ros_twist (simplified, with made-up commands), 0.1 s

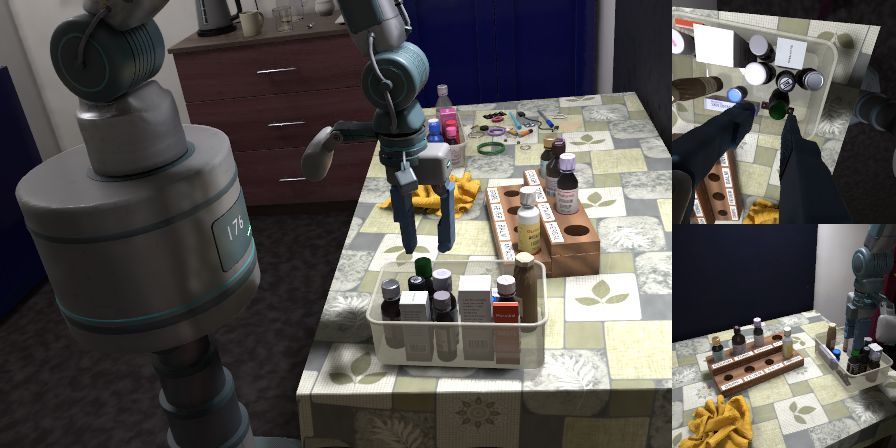R 463 -65 143, 0 1 -100, -98 17 0, 36. Base. Camera 582 -922 625, -23 86 -45, 97 18 -15

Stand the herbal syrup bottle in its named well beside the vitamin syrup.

twist: {linear: {x: -0.007, y: -0.014, z: -0.020}, angular: {x: 0.00, y: 0.00, z: 0.00}}
gripper: {position: 0.036}
cmd_vel: {linear: {x: 0.000, y: 0.000}, angular: {z: 0.00}}
